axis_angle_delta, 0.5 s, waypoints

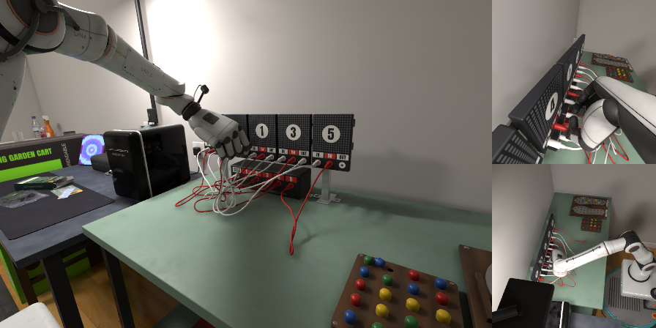R 728 94 901, 47 -1 -88, -5 -100 -2, 0, tips 24 53 154, 26 79 156, 9 63 91, -14 60 81, -31 59 73. Base. Camera 131 -386 1097, 77 58 -28, 59 -81 -6

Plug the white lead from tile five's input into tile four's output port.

position: 0.6 0.0 0.1; rotation: 0.02 -0.88 -0.47 2.1; thumb: 0.0 0.4 -0.2; index: 0.1 -0.3 -0.2; middle: 0.0 0.0 0.0; ring: 0.0 0.0 0.0; little: 0.1 0.0 0.0
base: 0.0 0.0 0.0
